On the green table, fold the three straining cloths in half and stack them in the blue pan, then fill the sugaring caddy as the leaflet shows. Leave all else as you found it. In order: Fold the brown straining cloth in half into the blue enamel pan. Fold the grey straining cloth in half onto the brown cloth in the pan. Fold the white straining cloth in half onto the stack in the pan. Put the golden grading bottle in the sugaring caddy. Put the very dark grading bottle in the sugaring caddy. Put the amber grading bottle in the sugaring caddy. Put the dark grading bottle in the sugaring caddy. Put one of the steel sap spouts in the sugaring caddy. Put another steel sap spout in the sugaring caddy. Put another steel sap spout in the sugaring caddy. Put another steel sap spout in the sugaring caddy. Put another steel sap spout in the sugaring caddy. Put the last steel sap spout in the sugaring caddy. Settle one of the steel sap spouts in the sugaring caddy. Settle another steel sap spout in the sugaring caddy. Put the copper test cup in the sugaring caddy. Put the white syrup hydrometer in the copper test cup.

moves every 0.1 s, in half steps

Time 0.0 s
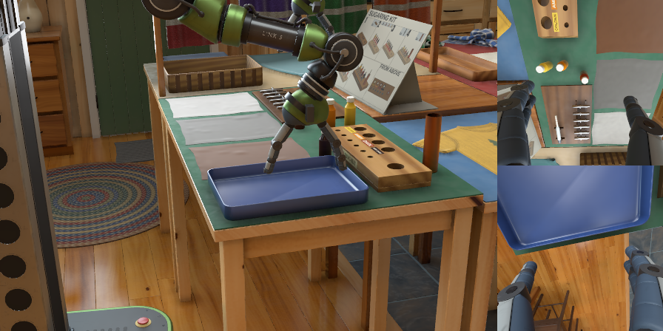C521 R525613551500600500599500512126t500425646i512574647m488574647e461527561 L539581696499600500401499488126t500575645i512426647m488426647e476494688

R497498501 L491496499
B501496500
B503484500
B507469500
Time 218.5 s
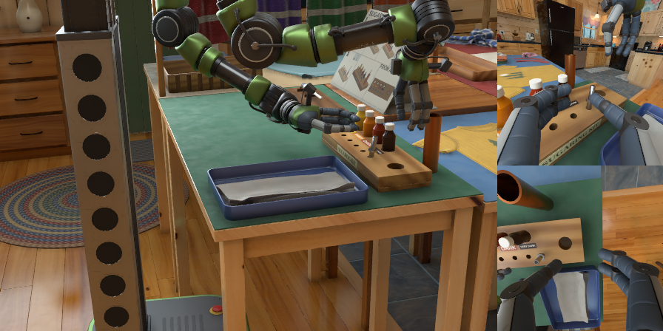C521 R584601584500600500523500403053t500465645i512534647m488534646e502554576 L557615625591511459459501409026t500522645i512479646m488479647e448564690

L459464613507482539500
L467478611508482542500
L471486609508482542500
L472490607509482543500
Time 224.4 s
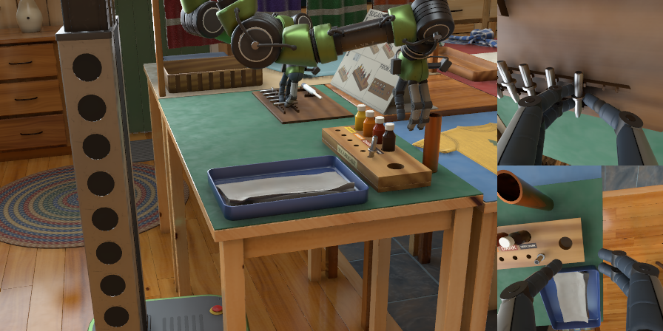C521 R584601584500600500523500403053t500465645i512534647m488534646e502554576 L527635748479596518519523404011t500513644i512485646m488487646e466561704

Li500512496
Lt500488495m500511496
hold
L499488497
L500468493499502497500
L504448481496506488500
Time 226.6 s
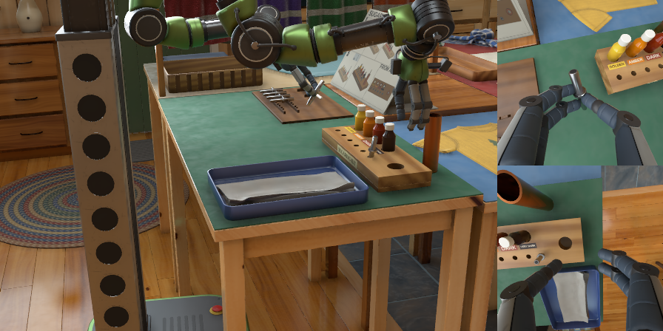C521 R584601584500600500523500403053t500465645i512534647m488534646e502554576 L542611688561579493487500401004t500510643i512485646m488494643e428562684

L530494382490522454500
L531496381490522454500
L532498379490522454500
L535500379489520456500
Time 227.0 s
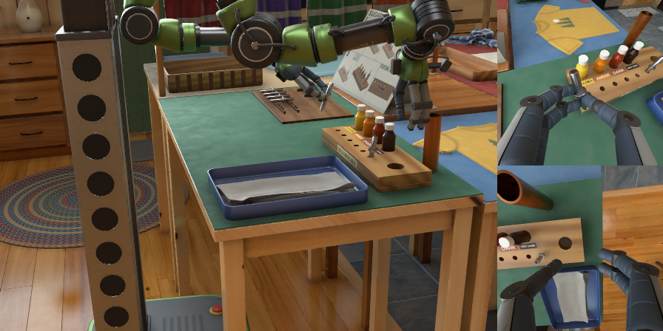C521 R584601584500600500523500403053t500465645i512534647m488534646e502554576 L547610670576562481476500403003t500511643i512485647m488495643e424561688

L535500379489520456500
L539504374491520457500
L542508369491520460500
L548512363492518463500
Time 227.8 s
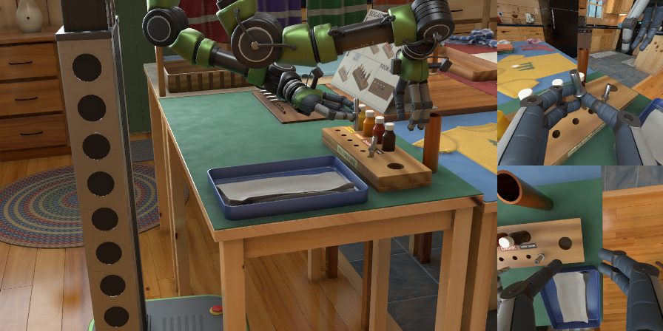C521 R584601584500600500523500403053t500465645i512534647m488534646e502554576 L561613630589525461459504409003t500511643i512485647m488495643e443564692

L525538439495510482500i500516493m500502500
L513536463498506489500
L505528482
L501518491499502497500
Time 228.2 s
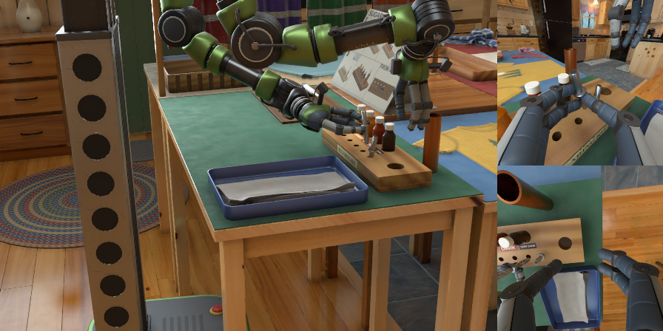C521 R584601584500600500523500403053t500465645i512534647m488534646e502554576 L565618622589517457456506410003t500511643i512485647m488495644e453564688

L499510497
hold
hold
hold
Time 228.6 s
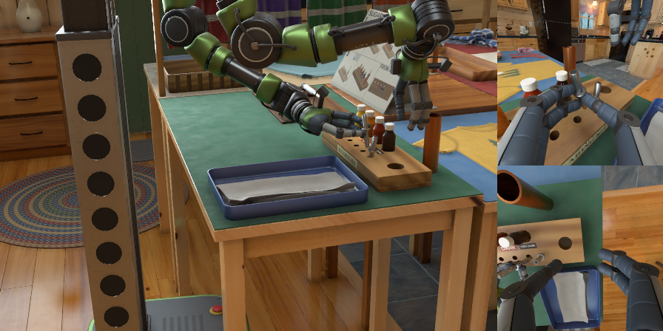C521 R584601584500600500523500403053t500465645i512534647m488534646e502554576 L565620621589517457455506411003t500511643i512485647m488495644e454564688

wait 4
L498498503
Lt500492497i500517492m500502499
hold
hold
hold
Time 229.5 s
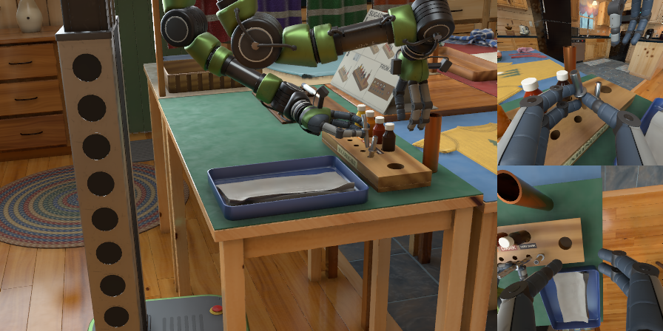C521 R584601584500600500523500403053t500465645i512534647m488534646e502554576 L565620622589517457455506411003t500511644i512486646m488495643e454564688

L497500501506500502500
L497500501511500502500
L496498502518500505500
L497498505525500505500
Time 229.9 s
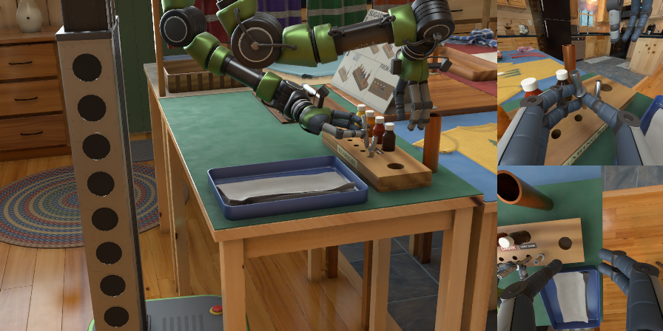C521 R584601584500600500523500403053t500465645i512534647m488534646e502554576 L565620622588520458455509411003t500511644i512486646m488495643e453564688

L497498505529500508500
L497498505532500507500
L497498505529500508500
L497498505527500507500
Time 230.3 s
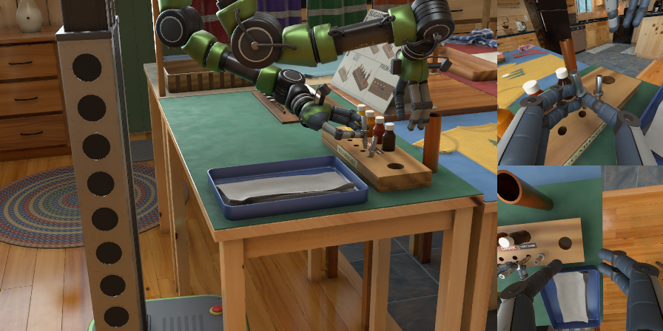C521 R584601584500600500523500403053t500465645i512534647m488534646e502554576 L564620622587529461454522414003t500511644i512486646m488495643e451564689

L497498505521498505500
L497498505517498504500
L498498503
hold
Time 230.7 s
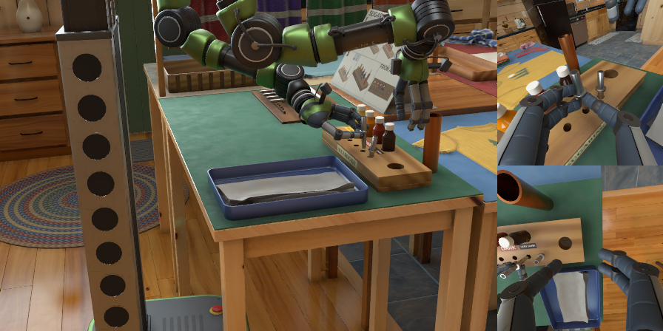C521 R584601584500600500523500403053t500465645i512534647m488534646e502554576 L564620623587535465454529416003t500511644i512486646m488495643e450564690

hold
hold
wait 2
L498502499
L498506499
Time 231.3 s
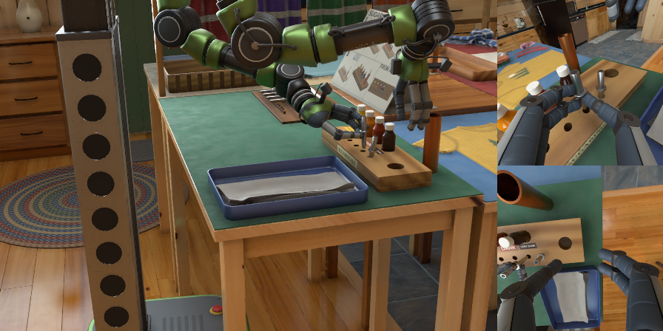C521 R584601584500600500523500403053t500465645i512534647m488534646e502554576 L564620623587536465454529416003t500511644i512486646m488495643e450564690

L498510499
L497512501
L497514501
L499516502
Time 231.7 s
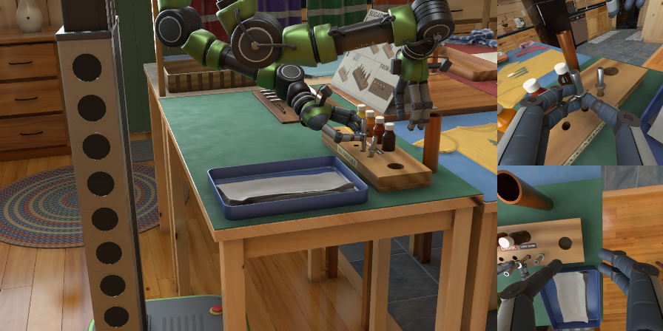C521 R584601584500600500523500403053t500465645i512534647m488534646e502554576 L564622623587536465454529416003t500511644i512486646m488495643e450564689

L499514502
L499516502
L497514501
L497514501
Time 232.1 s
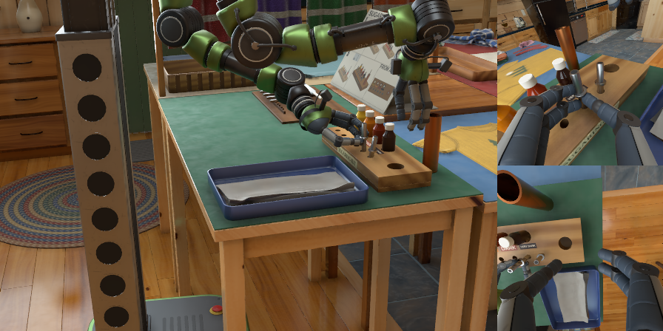C521 R584601584500600500523500403053t500465645i512534647m488534646e502554576 L564625623587536465454529416003t500511644i512486646m488495643e451564689

L497514501
L499514502
L499512502
L499510502
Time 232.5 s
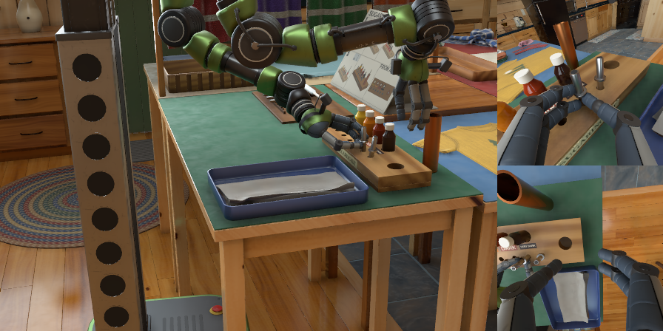C521 R584601584500600500523500403053t500465645i512534647m488534646e502554576 L564627623587536465454529416003t500511644i512486646m488495643e452564688

L497508501
L497506501
L497506501
L497498501
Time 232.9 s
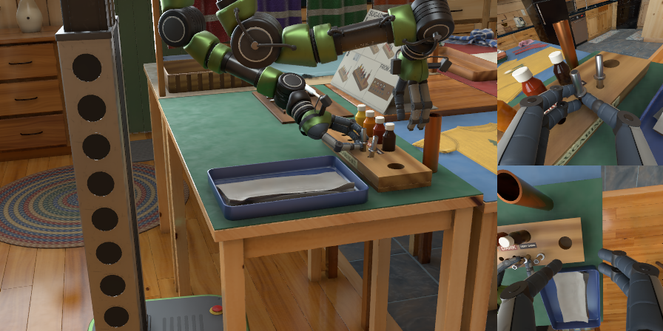C521 R584600584500600500523500403053t500465645i512534647m488534646e502554576 L564628623587535465454529416004t500511644i512486646m488495643e453564688

hold
hold
hold
hold
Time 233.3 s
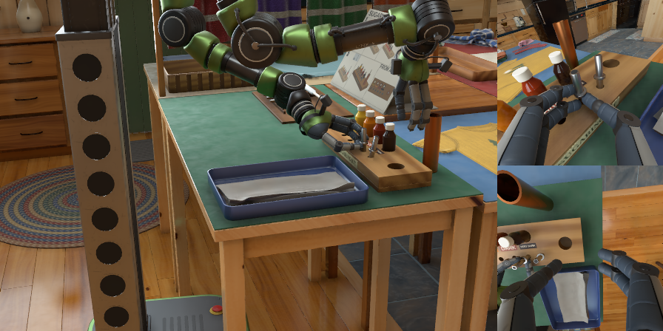C521 R584601584500600500523500403053t500465645i512534647m488534646e502554576 L564628623587536465454529416004t500511644i512486646m488495643e453564688

hold
Lt500496499i500509497m500501500
Lt500499500i500501500m500499500
Lt500501500i500498500m500498500
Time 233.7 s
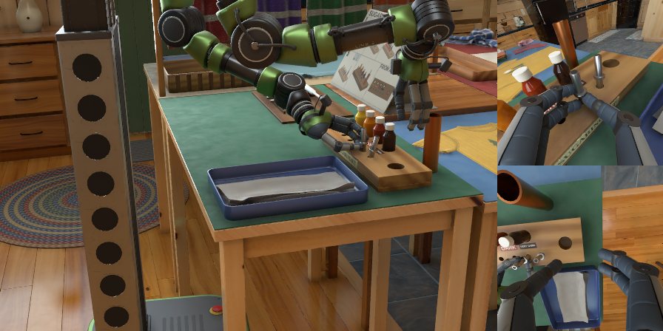C521 R584601584500600500523500403053t500465645i512534647m488534646e502554576 L564628623587536465454529416005t500512644i512485647m488495644e453564688

Lt500503499i500497499m500497500
Lt500504499i500497499m500495500
Lt500507501i500495500m500490502
Lt500506501i500497500m500489502
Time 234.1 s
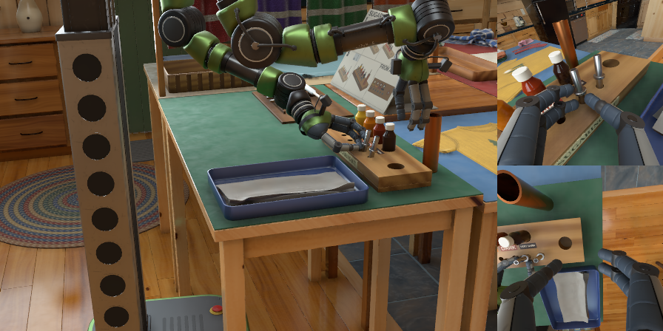C521 R584601584500600500523500403053t500465645i512534647m488534646e502554576 L564628623587536465454529416013t500516644i512481646m488490644e453564688

Lt500505501m500490502
Lt500503501
Lt500502501i500499500m500496501
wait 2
L489494505t500501500m500499500
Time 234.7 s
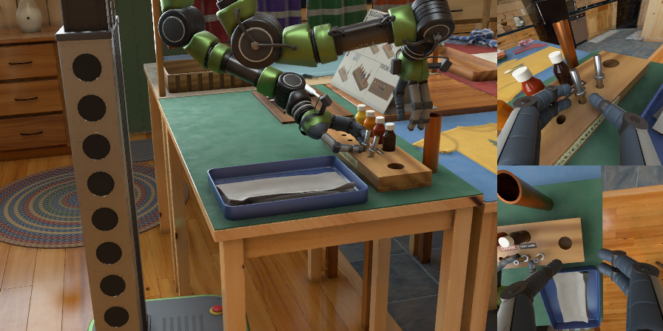C521 R584601584500600500523500403053t500465645i512534647m488534646e502554576 L564628623587536465454529416025t500522645i512479646m488480646e453564688

L477490509
L461480517
L450470526501498503500
L443452551502494508500
